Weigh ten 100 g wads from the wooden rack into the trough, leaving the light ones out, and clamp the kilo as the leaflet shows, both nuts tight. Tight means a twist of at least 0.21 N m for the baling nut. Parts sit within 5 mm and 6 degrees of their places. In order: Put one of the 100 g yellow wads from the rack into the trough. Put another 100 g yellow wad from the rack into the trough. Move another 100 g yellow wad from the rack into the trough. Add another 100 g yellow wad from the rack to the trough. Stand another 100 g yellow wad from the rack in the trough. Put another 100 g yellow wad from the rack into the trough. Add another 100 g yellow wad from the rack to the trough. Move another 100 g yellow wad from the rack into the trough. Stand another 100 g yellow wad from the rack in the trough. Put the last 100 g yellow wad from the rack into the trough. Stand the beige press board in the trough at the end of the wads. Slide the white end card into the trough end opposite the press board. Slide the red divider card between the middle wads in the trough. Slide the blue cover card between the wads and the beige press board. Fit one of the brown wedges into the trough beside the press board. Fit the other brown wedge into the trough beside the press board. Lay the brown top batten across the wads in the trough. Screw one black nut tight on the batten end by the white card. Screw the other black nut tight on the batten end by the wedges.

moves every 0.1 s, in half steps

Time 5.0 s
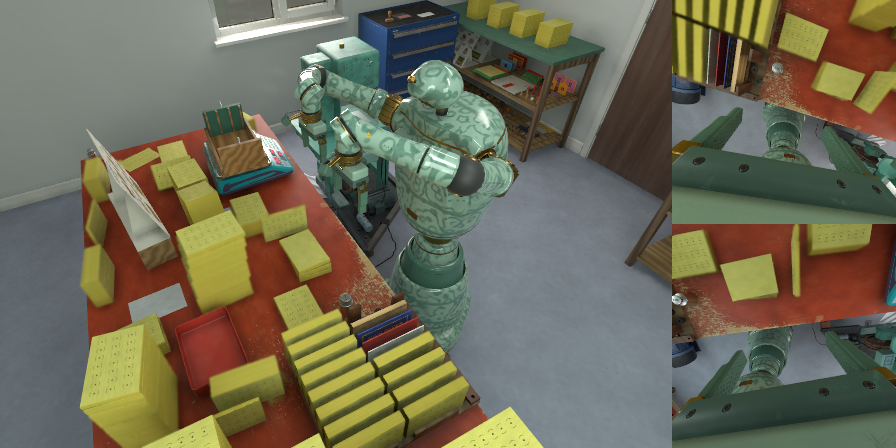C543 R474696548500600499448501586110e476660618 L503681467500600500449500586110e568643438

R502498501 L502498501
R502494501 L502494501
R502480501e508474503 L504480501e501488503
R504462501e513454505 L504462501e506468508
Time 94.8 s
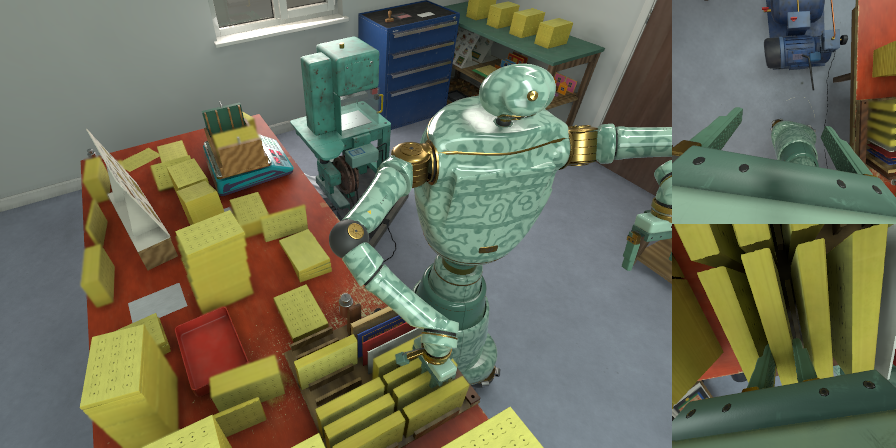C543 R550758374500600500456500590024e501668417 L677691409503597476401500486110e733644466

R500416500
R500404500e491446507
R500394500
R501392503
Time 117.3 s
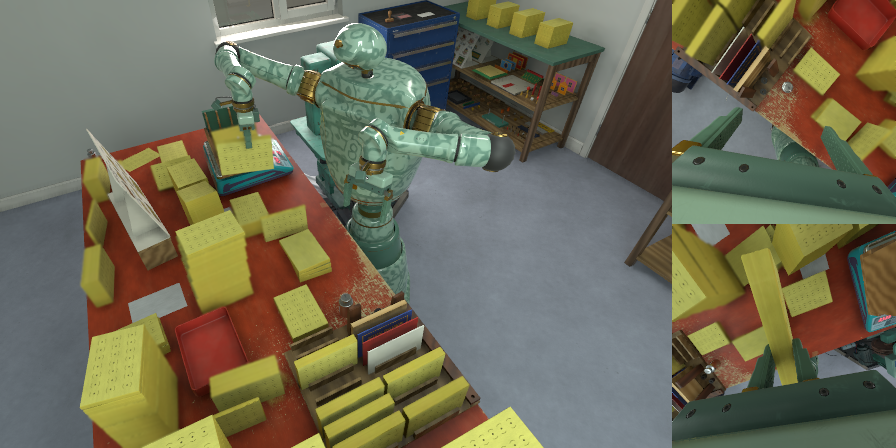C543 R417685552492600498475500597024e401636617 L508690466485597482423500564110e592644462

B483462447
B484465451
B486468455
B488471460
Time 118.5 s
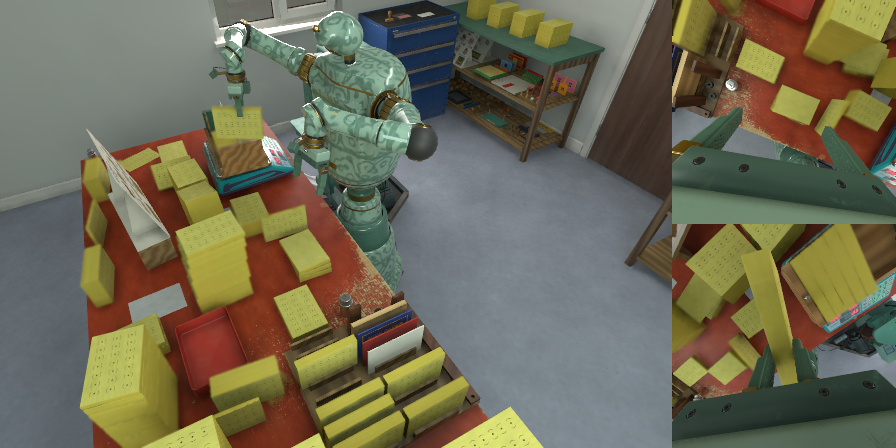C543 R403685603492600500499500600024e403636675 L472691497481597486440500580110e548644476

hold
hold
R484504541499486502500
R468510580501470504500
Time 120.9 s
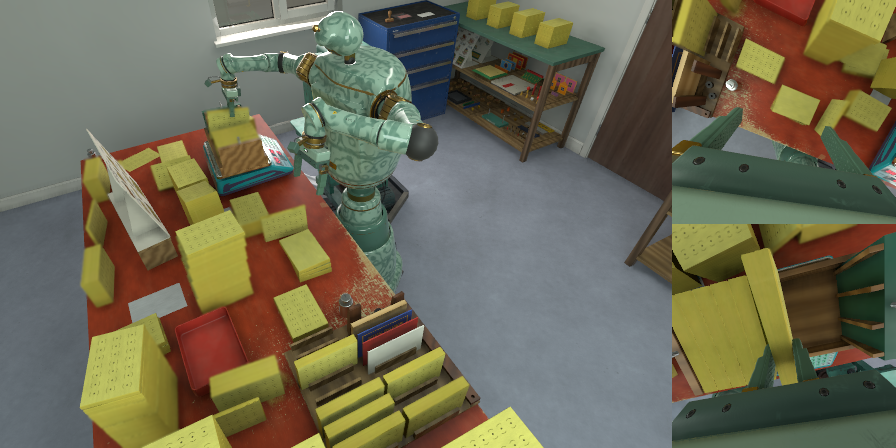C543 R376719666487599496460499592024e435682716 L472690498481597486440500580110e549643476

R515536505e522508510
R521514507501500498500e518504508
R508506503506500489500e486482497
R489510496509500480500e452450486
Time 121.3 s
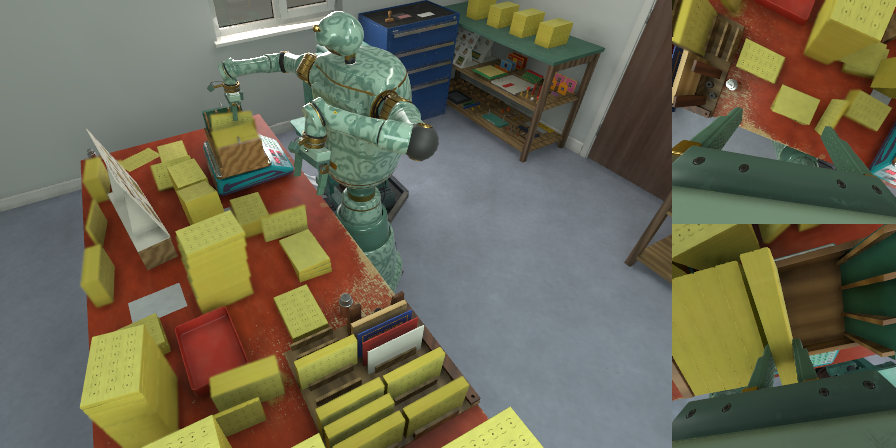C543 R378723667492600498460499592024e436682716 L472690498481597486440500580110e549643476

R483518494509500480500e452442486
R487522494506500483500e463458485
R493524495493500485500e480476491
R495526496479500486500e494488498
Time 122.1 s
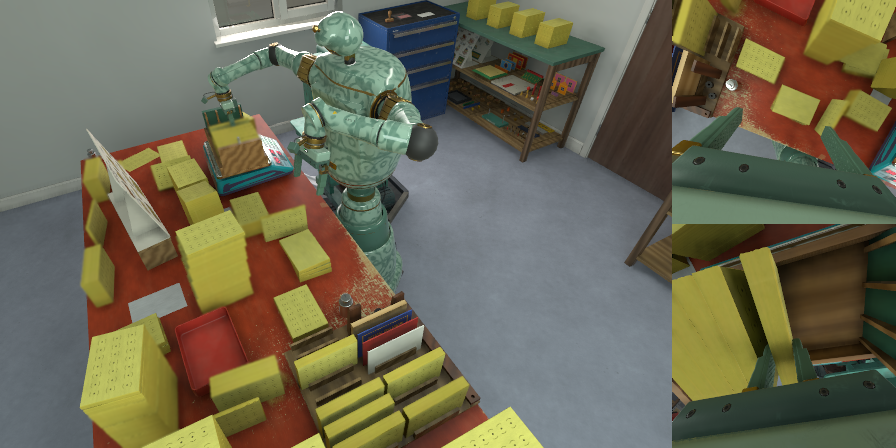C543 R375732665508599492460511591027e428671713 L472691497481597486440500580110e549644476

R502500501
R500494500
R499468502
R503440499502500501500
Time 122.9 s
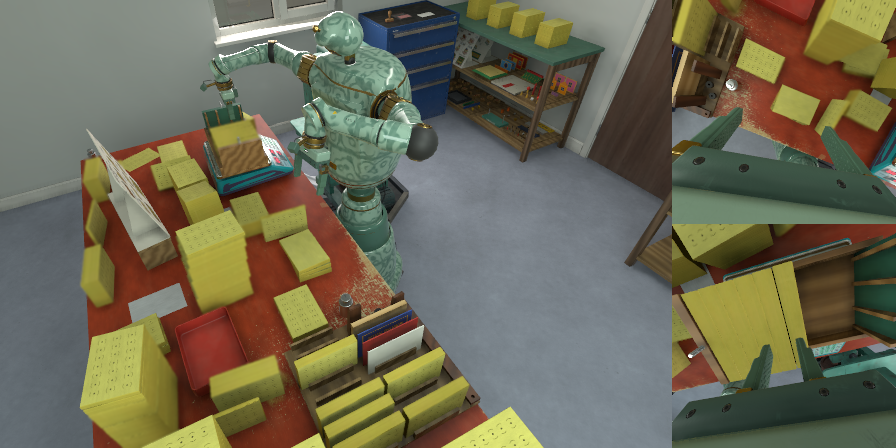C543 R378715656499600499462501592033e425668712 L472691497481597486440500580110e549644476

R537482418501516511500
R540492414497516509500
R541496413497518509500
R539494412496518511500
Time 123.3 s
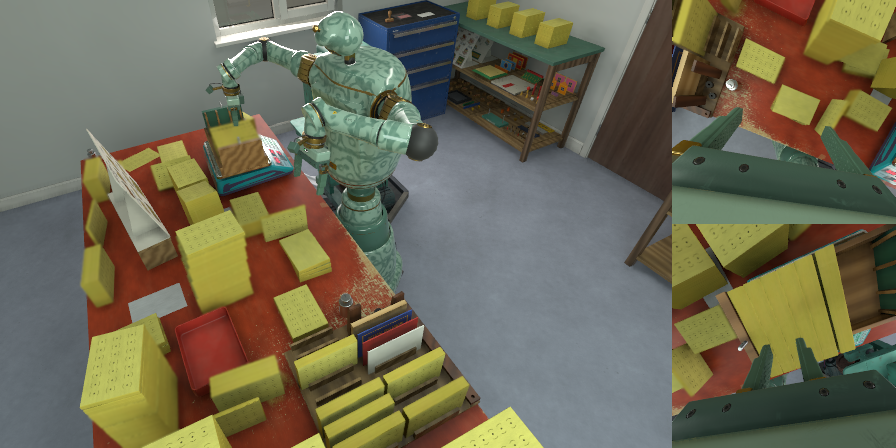C543 R386713638491600500474498596033e417663705 L472690498481597486440500580110e548644476

R539496412496518511500e451462445 Le500502500
R541496413497518509500
R541494413497518509500
R541496413496518511500
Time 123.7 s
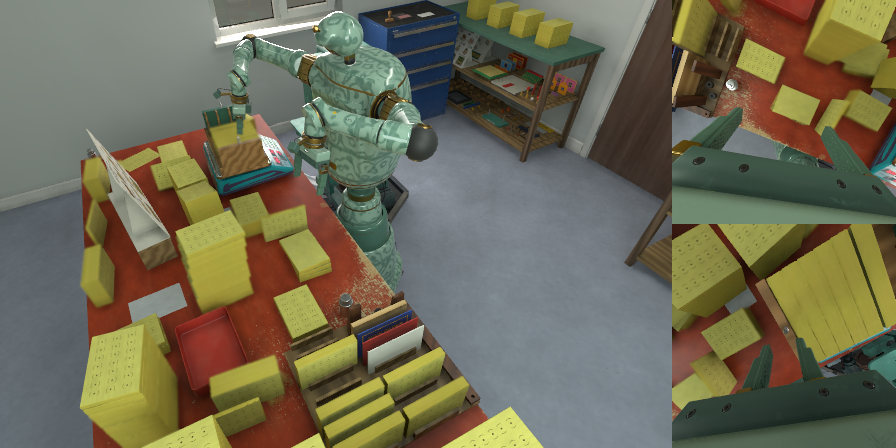C543 R395711617481598500489497599033e406654691 L472690497481597486440500580110e548644476

R539496412496518511500
R536496419495516509500
R524496449496510505500
hold
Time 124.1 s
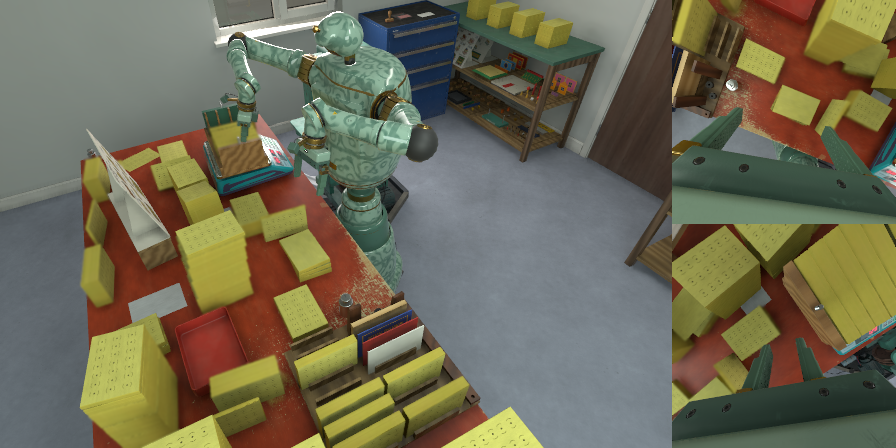C543 R401711603476597501499499600033e399646673 L472691497481597486440500580110e548644476

hold
hold
hold
hold
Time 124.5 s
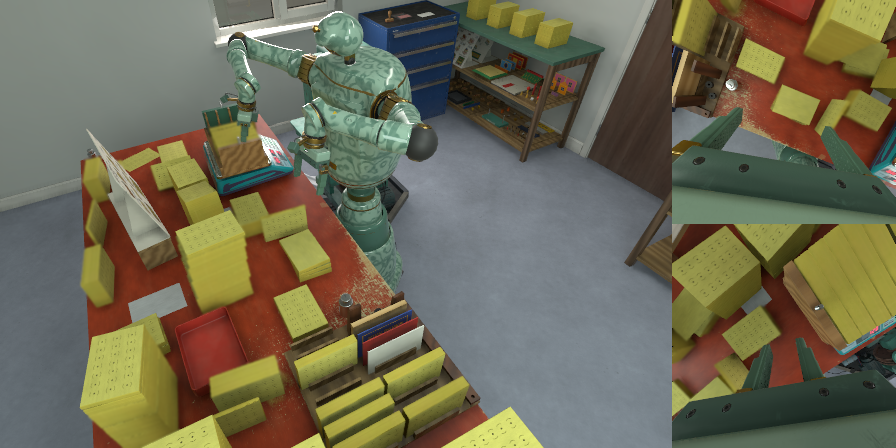C543 R401711603476597500499499600033e399646673 L472691497481597486440500580110e548644476

B501501501
B503503505
B505507512
B508512519
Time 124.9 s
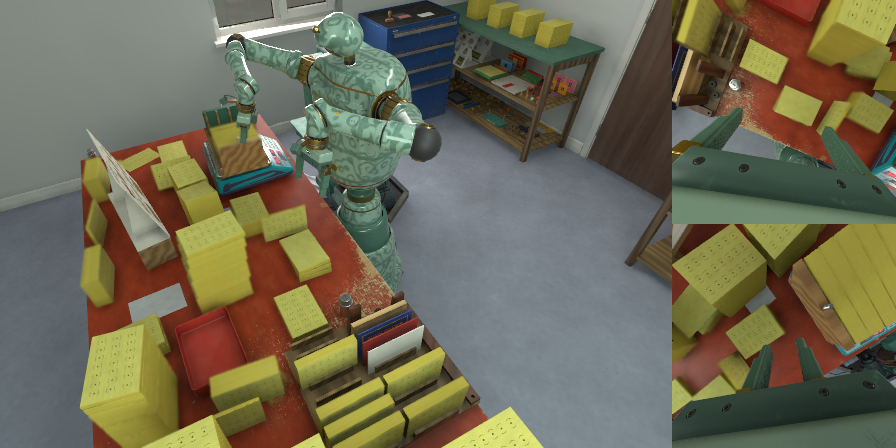C543 R401711598476597499496500600033e397646669 L474690494481597485438500578110e551644475

B511517525
B514520531
B516523536
B518527541
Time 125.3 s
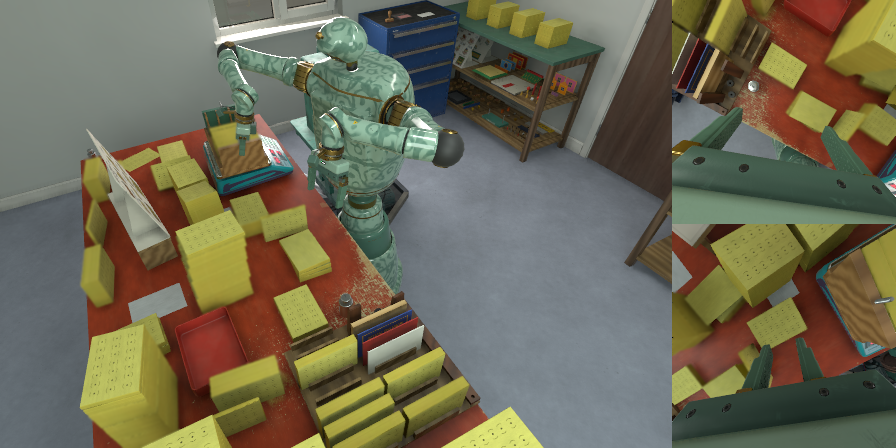C543 R403711579476597497488500599033e393646647 L484690481482597484432500573110e563644468

B520531546
R503498497 B522534551
B524536555
B525538558
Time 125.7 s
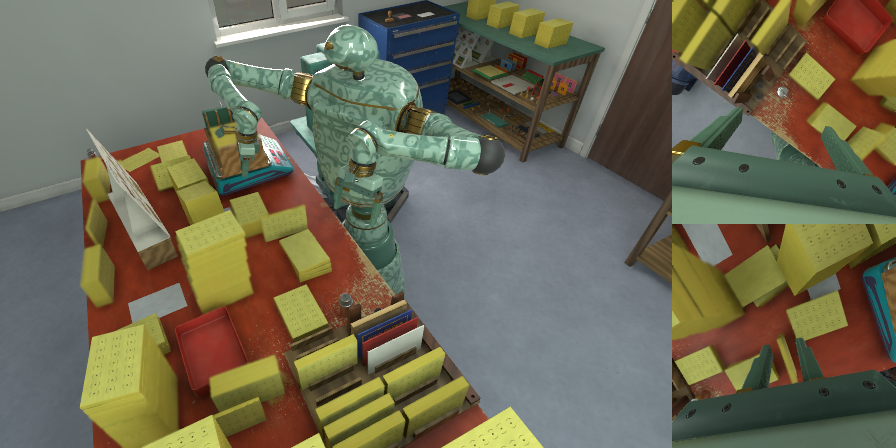C543 R412711540477597493471499596033e390646611 L509691458485597481420500560110e585644460

B526540561
B527542563
B528543565
B528543565
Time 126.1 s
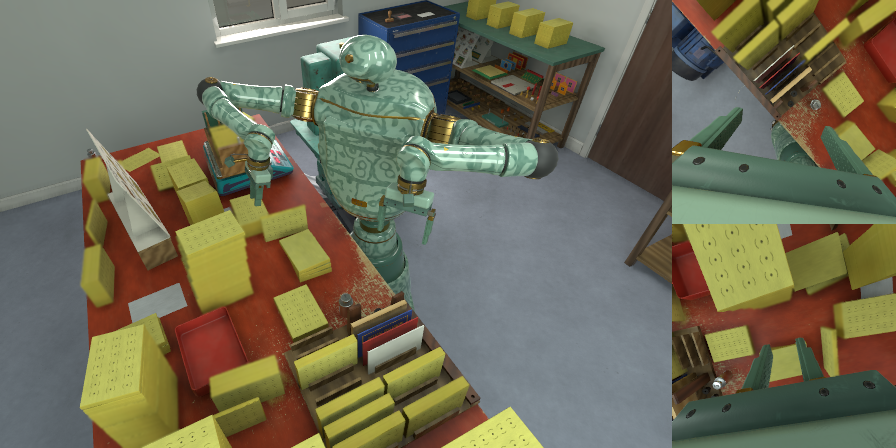C543 R429711499478597489453499588033e394646566 L540691437489597478410500544110e614644454

B528544565
B527543564
B527542563
B526541562
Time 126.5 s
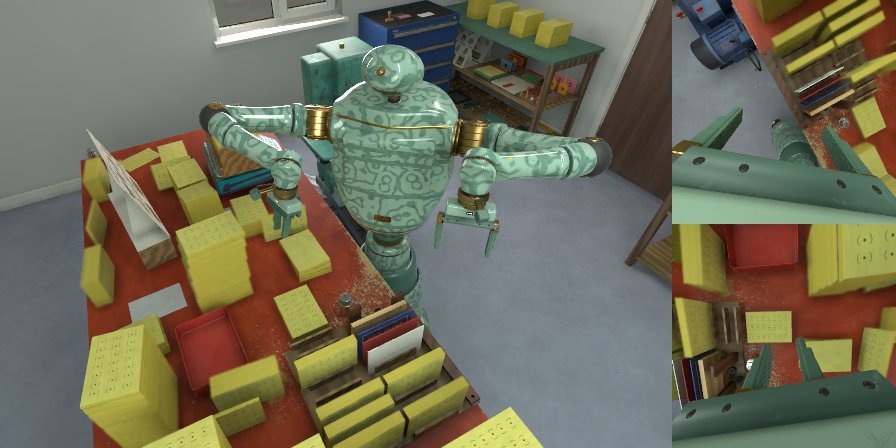C543 R454711462481597485437499578033e407646521 L575691423494597477403500526110e645644454

B525539559
B524537556
B523535552
B521532548
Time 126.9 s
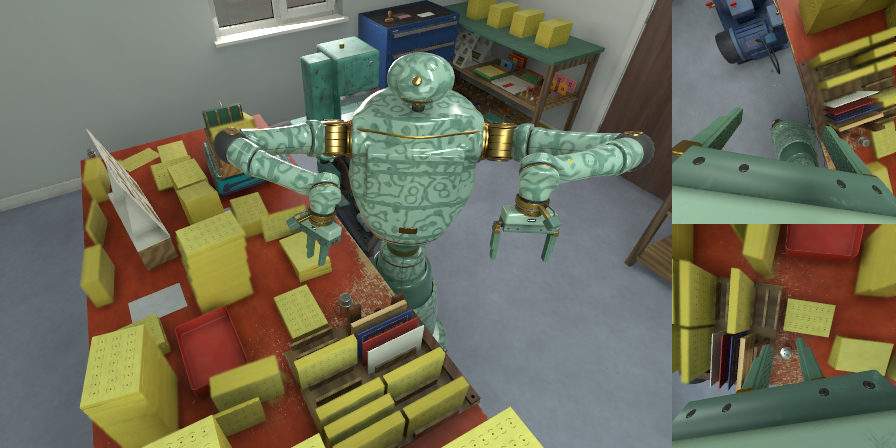C543 R481711435483597482425499566033e425646484 L606691417497597476400500509110e671644458

B519528544
B517525538
B515522533
B512518527
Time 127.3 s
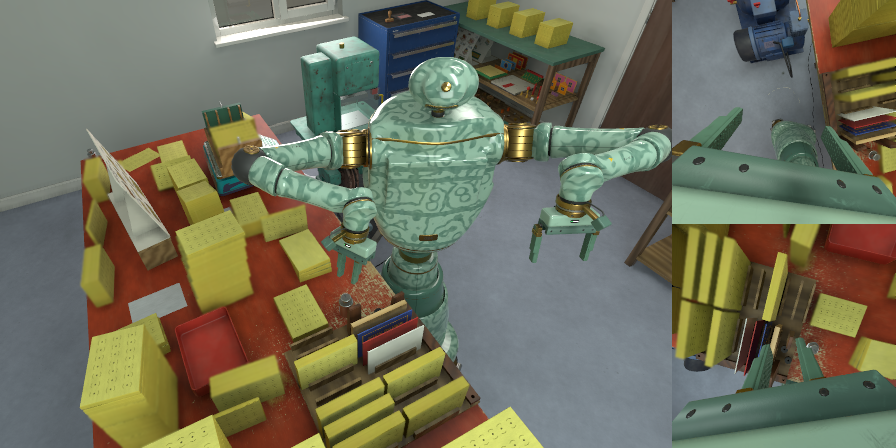C543 R501711420485597481418499558033e441646461 L628691415500597476400500498110e688644464

B509513521
B506509514
B504505508
hold
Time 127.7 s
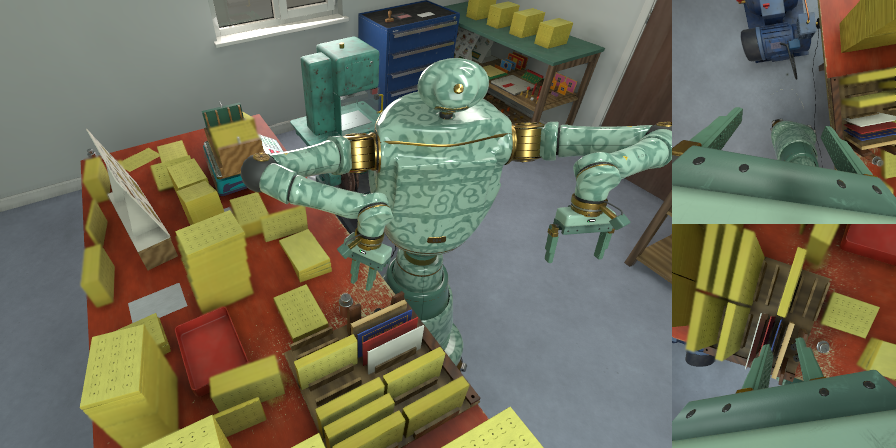C543 R508711415486597480416499554033e449646452 L635691415501597476400500495110e695644467

hold
hold
hold
hold
hold
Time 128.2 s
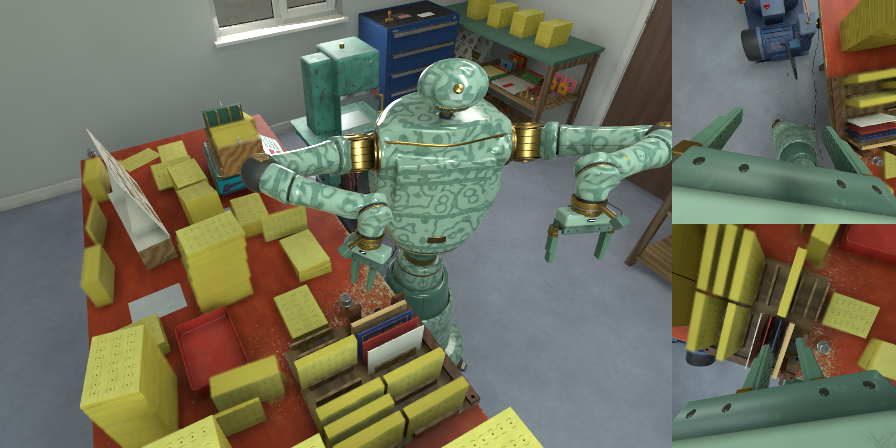C543 R508711415486597480416499554033e449646452 L635691415501597476400500495110e695644467

hold
R494522468503510497505
R491546433506520494500
R489556420507524492500
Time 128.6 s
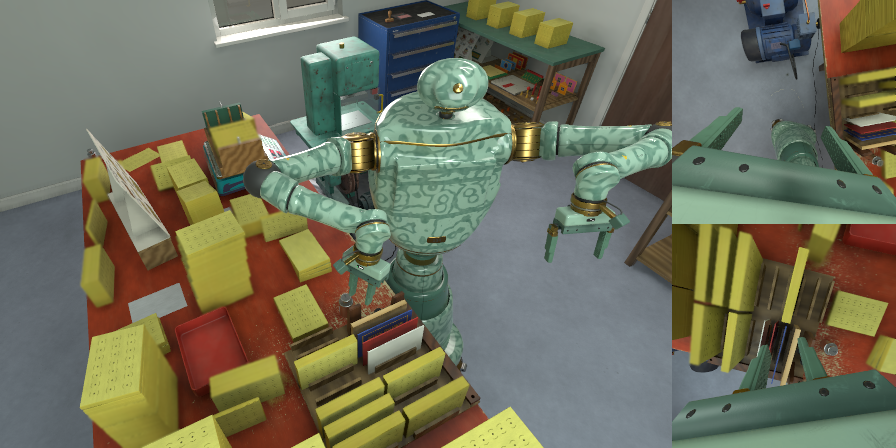C543 R507717406487598485422500562038e450648449 L635690415501597476400500495110e695644467

R489554420505524491500
R489554420505524491500
R489554420505524491500
R489554420505522491500
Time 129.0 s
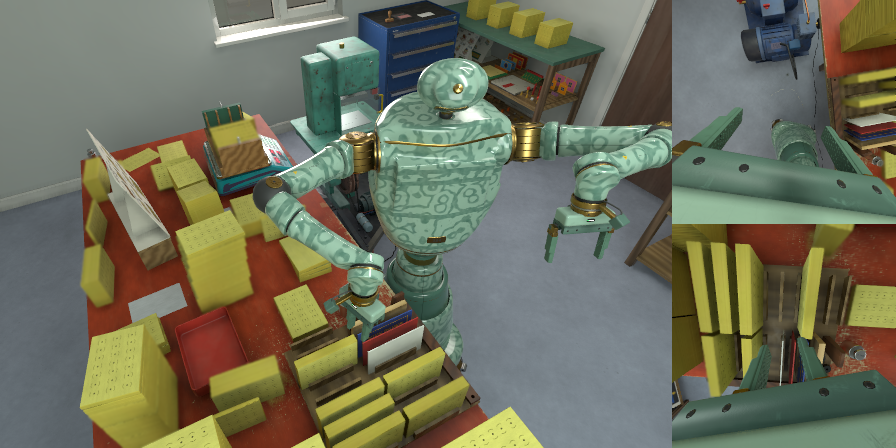C543 R505728391491599491433500574038e456655441 L635690415501597476400500495110e695644467

R489556420505522491500
R489556420503524491500
R492554419503524491500
R492554419505524491500
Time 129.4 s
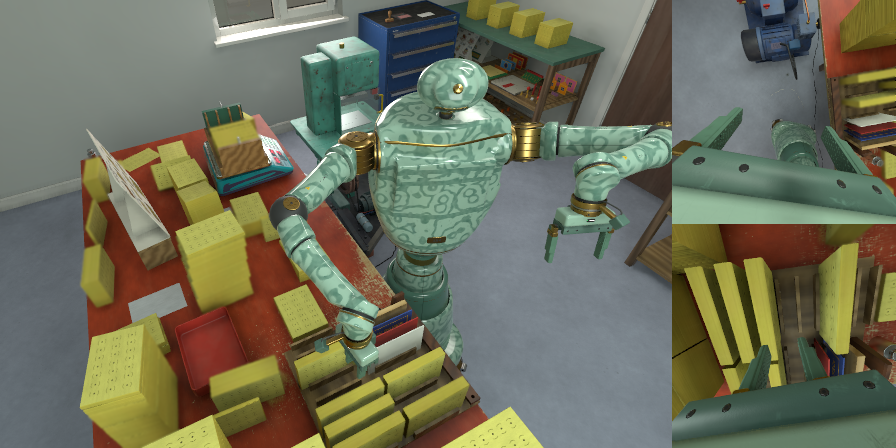C543 R502740374496600497447500585038e466664433 L635690415501597476400500495110e695644467

R492550425505522493500
R493532453501514496500
R498510482
hold
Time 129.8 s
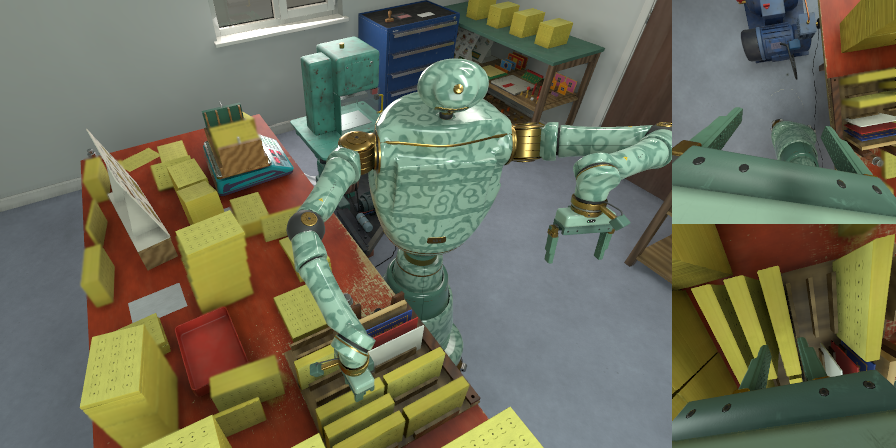C543 R501747364500600501456499590038e475670428 L635691415501597476400500495110e695644467

hold
R503538503
R504574506
R502574505
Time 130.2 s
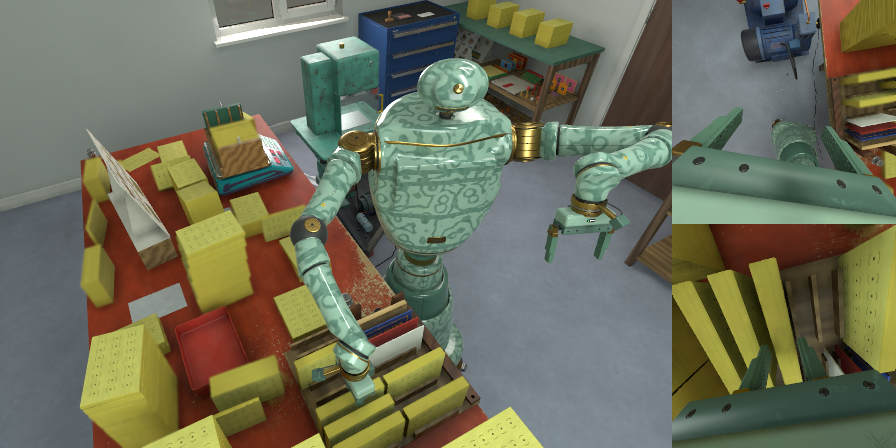C543 R502757364500600500456499590038e477675428 L635691415501597476400500495110e695644467

R501550503
R499526502
hold
hold
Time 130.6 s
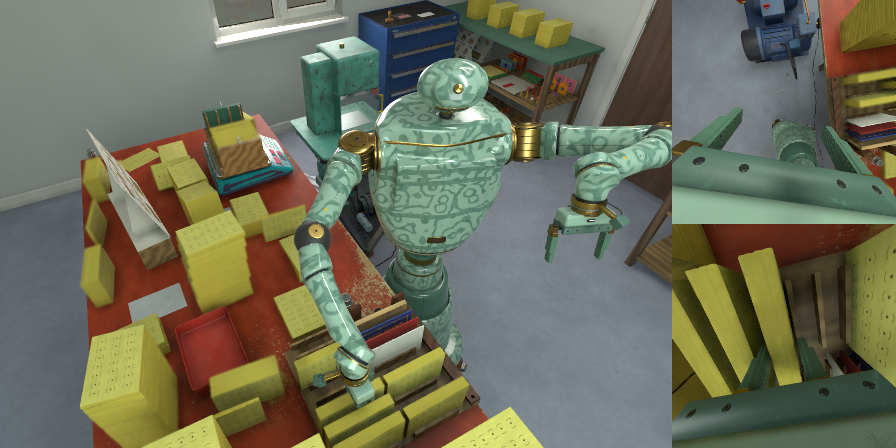C543 R502762364500600500456500590038e479679428 L635691415501597476400500495110e695644467

R500498500500500500484
hold
hold
hold
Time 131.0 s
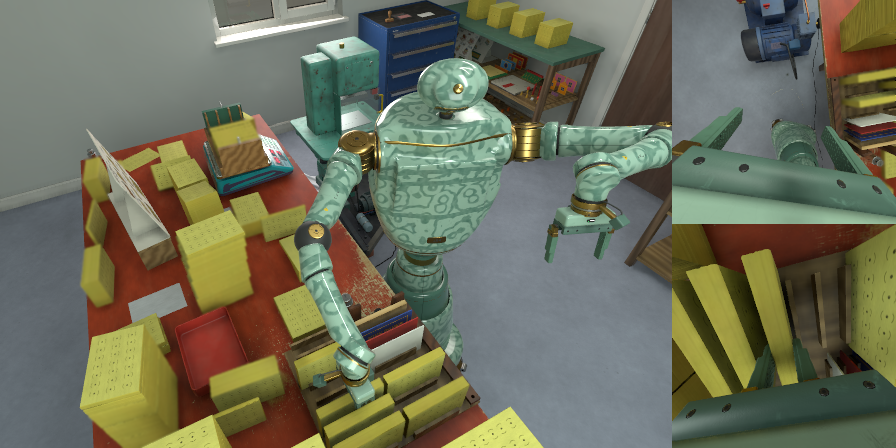C543 R502762364500600500456500590025e479679427 L635691415501597476400500495110e695644467

hold
R499500502498500499497
R499496502
R500472500500500500500
R500446500
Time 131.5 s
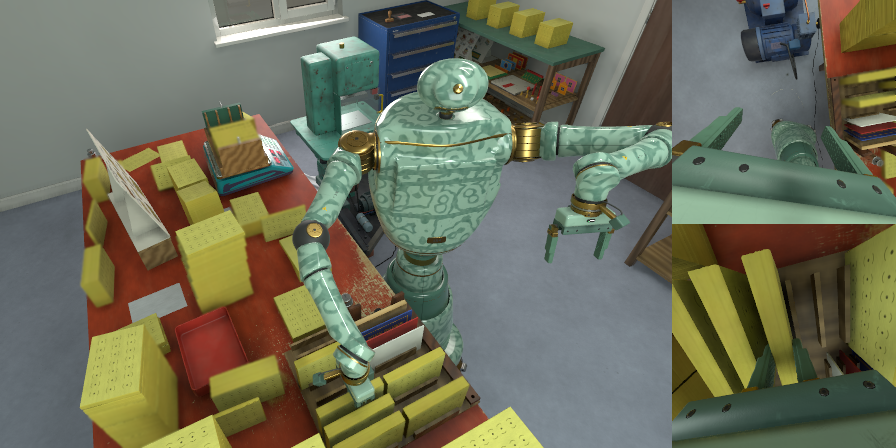C543 R502761365500600500456500590024e478678428 L635691415501597476400500495110e695644467

R500426500e480454504
R501416503e482448502
R499404502e481444506
R499394502e486440504
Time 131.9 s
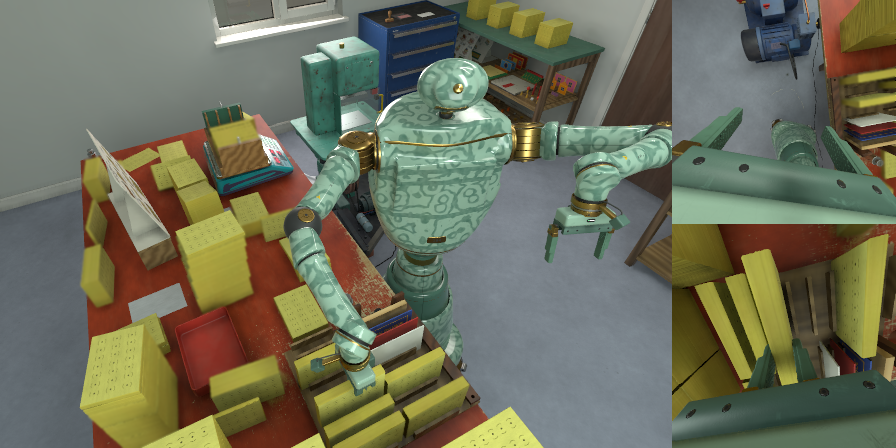C543 R502745364500600499456501590024e473667429 L635690415501597476400500495110e695644467

R501392504
R502394511
R503408533500492500500
R506424557499482502500
